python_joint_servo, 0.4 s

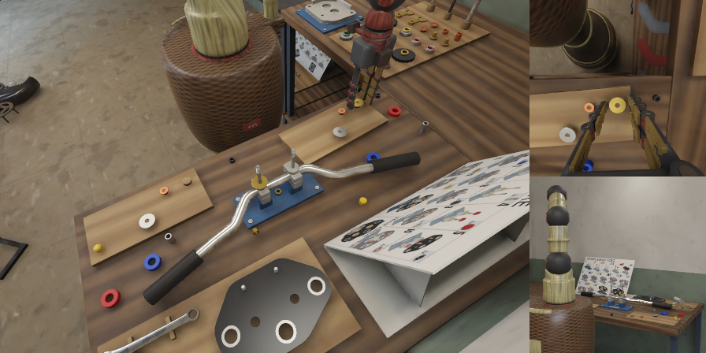R joints -43 4 43 109 0 25 40, 337 285 887, -1 -1 -100, -6 100 -1, 43. Torso joints 249. Camera 807 -197 1422, -54 20 -82, 43 90 -7
arm.servo_j([-0.748, 0.074, 0.742, 1.901, -0.001, 0.428, 0.694])
arm.gripper.move(0.043)
torso.move(0.249)

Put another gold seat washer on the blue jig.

arm.servo_j([-0.746, 0.070, 0.744, 1.905, 0.012, 0.421, 0.680])
arm.gripper.move(0.000)
